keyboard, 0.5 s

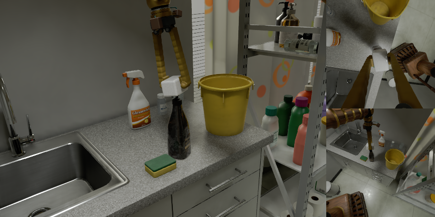R 23 273 925, 14 99 -8, 84 -16 -53, 59. Camera 553, -2 37 93, 100 6 0

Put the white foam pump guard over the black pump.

> d1 f29 s1 x10
